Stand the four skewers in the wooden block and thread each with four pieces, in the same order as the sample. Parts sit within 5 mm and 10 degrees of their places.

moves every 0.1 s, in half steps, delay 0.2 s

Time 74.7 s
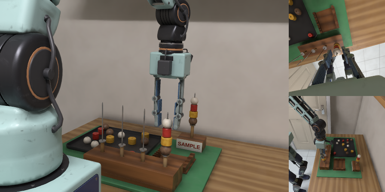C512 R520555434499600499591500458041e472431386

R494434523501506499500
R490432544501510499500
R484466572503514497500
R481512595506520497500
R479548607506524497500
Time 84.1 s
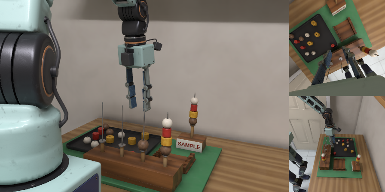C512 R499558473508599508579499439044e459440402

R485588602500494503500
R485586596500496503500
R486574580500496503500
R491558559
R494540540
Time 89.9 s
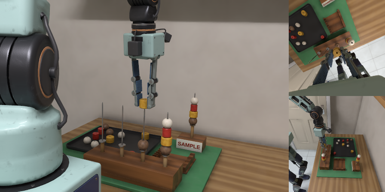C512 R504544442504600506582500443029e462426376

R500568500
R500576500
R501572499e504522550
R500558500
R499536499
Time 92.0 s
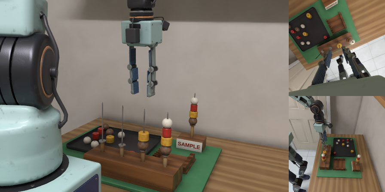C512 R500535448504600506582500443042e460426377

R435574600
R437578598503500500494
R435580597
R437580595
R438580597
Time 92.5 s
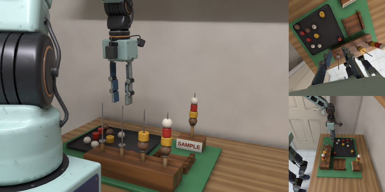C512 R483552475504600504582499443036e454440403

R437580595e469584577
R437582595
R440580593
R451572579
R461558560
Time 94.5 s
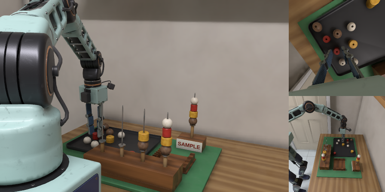C512 R458595514504600505582500443036e446485433

hold
hold
R500500500501500501485
hold
R500500500
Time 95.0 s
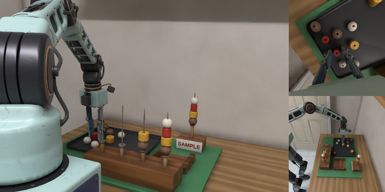C512 R458596514503600506582501443030e447485433

hold
R500500500499500499496
R500500500
hold
hold
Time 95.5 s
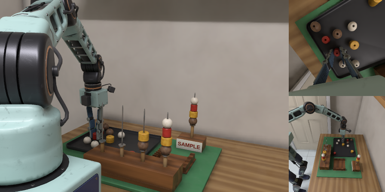C512 R458596514504600506582500443023e447486433

R500474500
R501448496
R517428472
R536420445500500500500
R552416424
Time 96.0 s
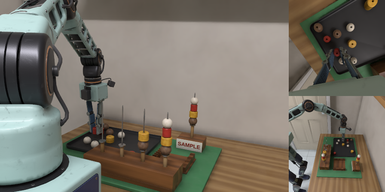C512 R460585510504600506582500443023e447477430

R560422410
R565428403
R566432399e519414428
R568432398
R566432399
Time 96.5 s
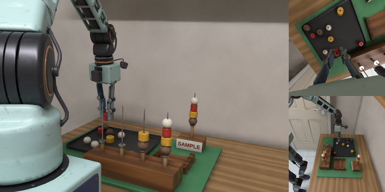C512 R475566488504600507582501443023e452448412

R566434399
R568434398
R569436396
R566440399
R559454412
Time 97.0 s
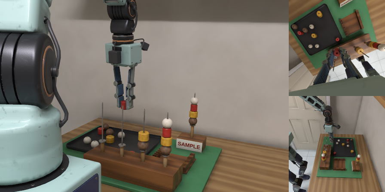C512 R493547459504600507582501443023e459430387

R547470431
R534486452
R522498471
R511506486
R506508494
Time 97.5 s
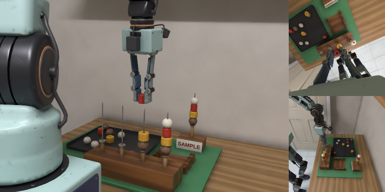C512 R504540442504600506582501443023e462425374

R503506497
hold
hold
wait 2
R500504500
R500508500
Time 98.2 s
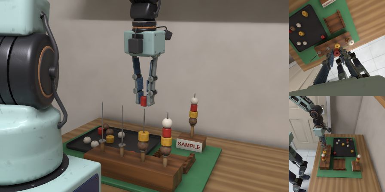C512 R504541441504600506582500443023e462425374

R500512500
R500518500
R500540500
R500562500
R500572500
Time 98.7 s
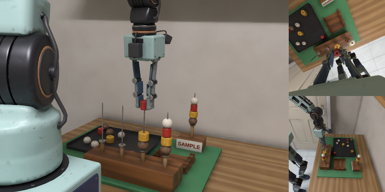C512 R504547441504600506582500443023e463426377

R500568500
R500544500
R500518500500500500513
hold
R500500500
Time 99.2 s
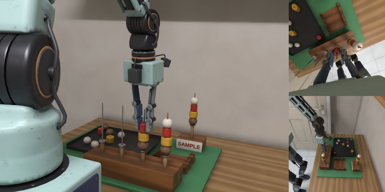C512 R504561441504600506582500443023e465430386

hold
hold
hold
hold
hold
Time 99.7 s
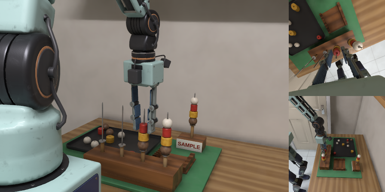C512 R504561441504600506582500443036e465430386

hold
R500476500500500500504
R500448500500498500500
R497414503500494500500
R491392508499490501500
R480400522496486501500
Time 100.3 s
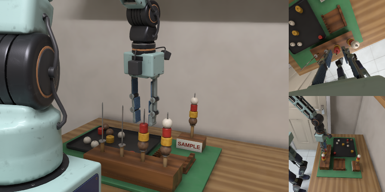C512 R504550442504600506583500445040e463427379

R466424539496484501500
R447478560496484501500
R437528573496482501500e481522563
R434566578496478501500
R434582576499478501500
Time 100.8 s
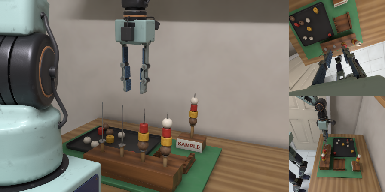C512 R492539457502600503592500460040e460428381

R437590573499478501500
R437592570499478501500
R438594571499478501500
R438594571500478503500
R437594570500480503500
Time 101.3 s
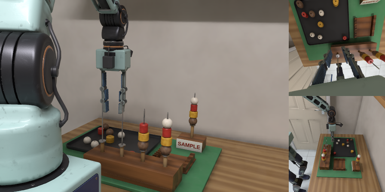C512 R476561474500600500598499478040e456442405

R440592567499482501500
R451578556501488501500
R464562541503494500500
R479540524
R487526515
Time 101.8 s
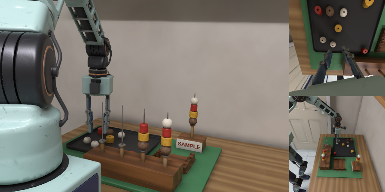C512 R462584491500600498600500492040e452461422

R494518508501500501500
R497512506
hold
hold
hold
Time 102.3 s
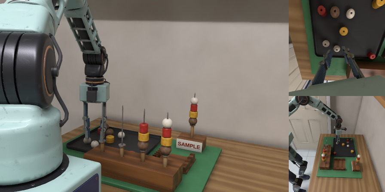C512 R460588493499600498600501492040e451465424

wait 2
R500516500
R501530499
R501536499
R500532500
R500522500
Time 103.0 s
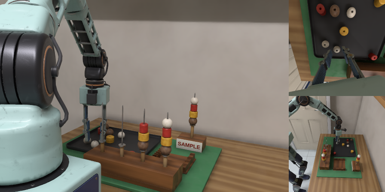C512 R461593492499600498600501492040e452468426

R500512500
hold
hold
R500500500500500500485
hold
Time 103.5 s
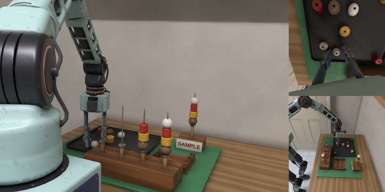C512 R461596492499600499600501492040e452470427

hold
hold
R499500499500500500496
hold
hold
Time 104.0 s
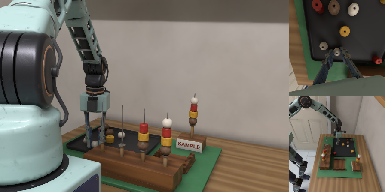C512 R461596492499600498600501491027e452470427

hold
R500478500
R501452499
R513422487e499448467
R524402473e503432455
R540396455500502500500e513422442
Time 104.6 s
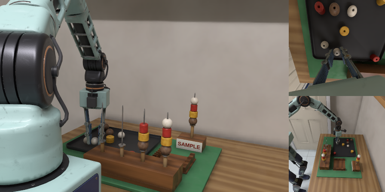C512 R461589492499600499600501492027e452463423

R553404440497504500500e520424438
R562412431497506500500e525428434
R563420427e523436432
R567424423497504500500e523442430
R569424422497504500500
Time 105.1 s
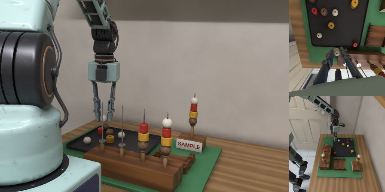C512 R474563477499600500599501489027e457442405

R569428422497504500500
R572430422497504500500
R572436419497504500500
R570448420499504499500
R559472434
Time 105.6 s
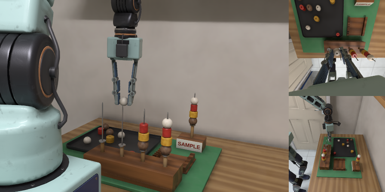C512 R492543456499600500599501485027e462429384

R544496451497502500500
R526514472
R513520487
R504516496
R500512500
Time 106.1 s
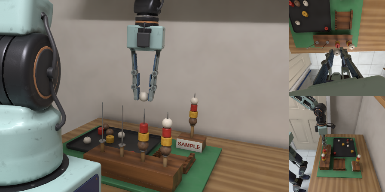C512 R504539442499600499599501483027e465427378

hold
hold
hold
hold
hold
R501504501
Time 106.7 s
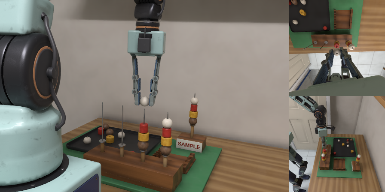C512 R504542441499600498599501483027e465427378

R501508501
R500512503
R500518500
R500528500
R500538500
R500542500
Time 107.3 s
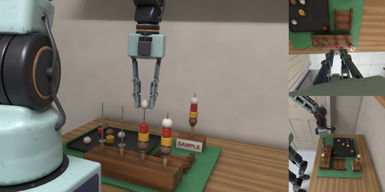C512 R504545442499600498599501483027e466428381

R500540500
R499528499
R500512500501500499514
R500504500
hold
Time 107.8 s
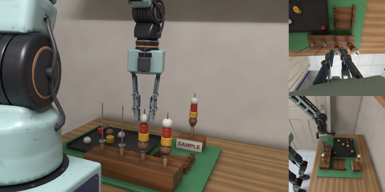C512 R504555442499600499599500483027e467430385

hold
hold
hold
R500476503500500500503
R496454513
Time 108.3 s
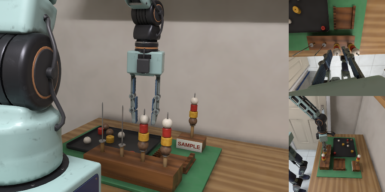C512 R504555442500600499599500483041e467430385

R484442538
R472448566
R462476596499500501500
R455504614e485540576
R452528617504508499500
